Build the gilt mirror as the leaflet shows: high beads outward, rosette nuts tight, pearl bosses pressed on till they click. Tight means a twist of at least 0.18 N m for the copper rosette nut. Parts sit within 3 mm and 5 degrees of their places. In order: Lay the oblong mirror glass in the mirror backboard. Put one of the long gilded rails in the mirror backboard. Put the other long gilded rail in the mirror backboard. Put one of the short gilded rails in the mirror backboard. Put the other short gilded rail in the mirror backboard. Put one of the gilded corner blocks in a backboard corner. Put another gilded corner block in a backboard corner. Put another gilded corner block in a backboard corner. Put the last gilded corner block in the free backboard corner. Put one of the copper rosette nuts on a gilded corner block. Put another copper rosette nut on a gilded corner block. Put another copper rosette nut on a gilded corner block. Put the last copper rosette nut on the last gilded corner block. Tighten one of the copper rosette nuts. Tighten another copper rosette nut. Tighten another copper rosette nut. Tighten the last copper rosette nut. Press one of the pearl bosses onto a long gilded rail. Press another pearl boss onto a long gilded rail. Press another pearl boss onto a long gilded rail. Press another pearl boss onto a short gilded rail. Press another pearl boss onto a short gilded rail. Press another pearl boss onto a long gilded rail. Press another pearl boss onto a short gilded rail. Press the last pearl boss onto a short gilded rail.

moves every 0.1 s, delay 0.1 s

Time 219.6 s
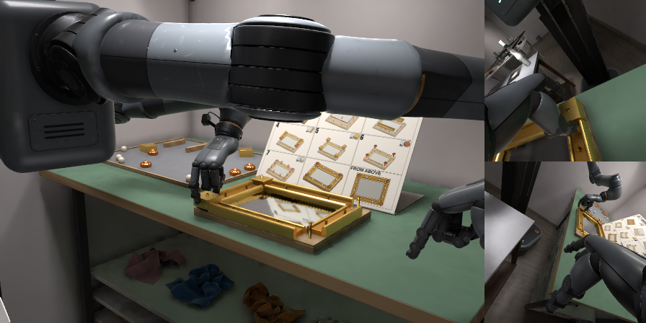C514 R574569399499600500438499579070t517487622i529605624m506543575r487540567e509505364 L481582510500600502548498588029t516485624i526425625m506455563r486457556e416539563

L501472525499485500500t501504500m500500506r500501505
L501482535499479501500m500499507r500500506
L500493541500476501500m500500506r500501506
L500498544500475500500t500499500m500501505
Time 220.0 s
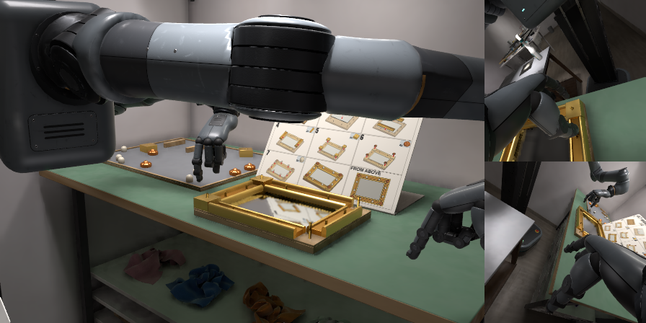C514 R574569399499600500438499579070t517487622i529605624m506543575r487540567e509505364 L482571520499600501529499596037t517490624i527418625m506455569r487458561e410534568

L499500545500475500500m500501504r500501503
L497501546500474500500
L496500547500474500500r500500501
L494500547500475500500
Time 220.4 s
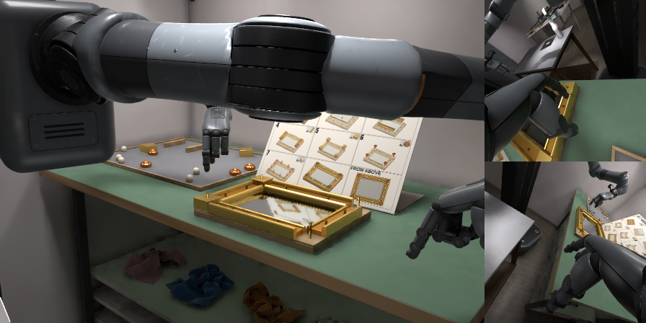C514 R574569399499600500438499579070t517487622i529605624m506543575r487540567e509505364 L481571540499600501490499599036t517489624i527418625m506456575r487460566e396531571

L493500548500475500500e470487503
L491501548500475500500e471485502
L490500549500475499500
L488500549500474499500
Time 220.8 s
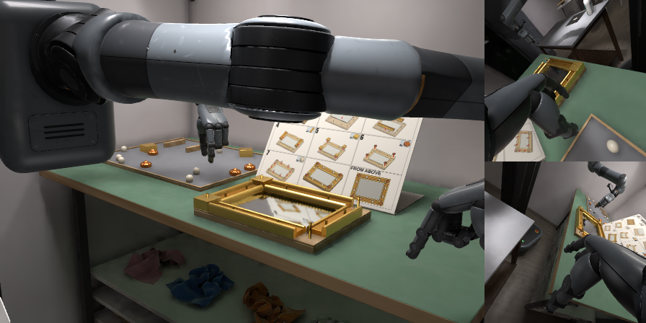C514 R574569399499600500438499579070t517487622i529605624m506543575r487540567e509505364 L478571561499600500452500588036t517489624i527418625m506456575r487459566e383525573

L486501549500474500500
L484501548501475500500
L483500549501475500500
L482500548500475500500
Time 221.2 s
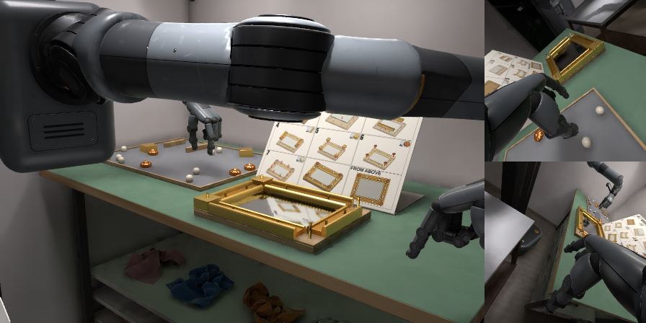C514 R574569399499600500438499579070t517487622i529605624m506543575r487540567e509505364 L472571583500600500422500563036t517489624i527418625m506456575r487459566e372520572

L480500547500476500500e484485497
L478501547501476500500e485484497
L477500547501476500500e487486497
L476500546500476500500
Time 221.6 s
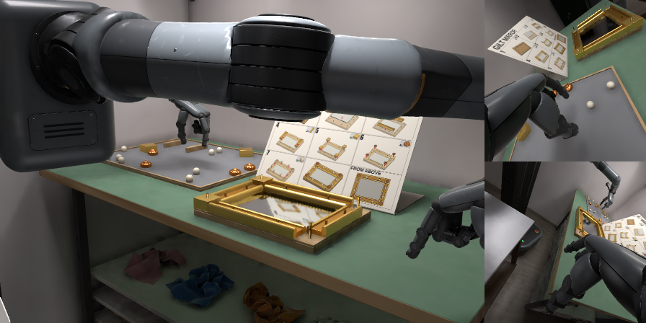C514 R574569399499600500438499579070t517487622i529605624m506543575r487540567e509504364 L463571604501600500404501529036t517489624i527418625m506456575r487459566e364514570

L475500545500476500500
L473501544501476500500
L472501543501476501500
L471500542501477501500
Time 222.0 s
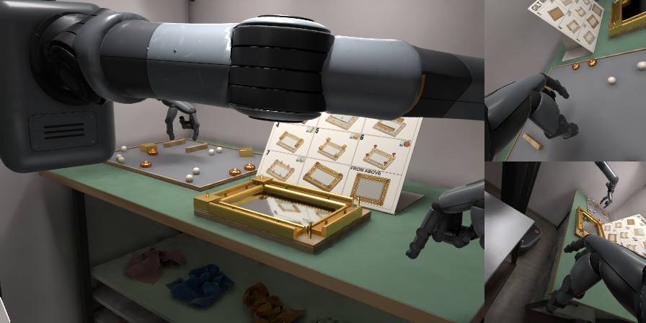C514 R574569399499600500438499579070t517487622i529605624m506543575r487540567e509505364 L452571625501600500400501492036t517489624i527418625m506456575r487459566e360510569

L469501541501477500500e495489498
L468500540501477500500
L467501539500477501500
L466502538500477500500
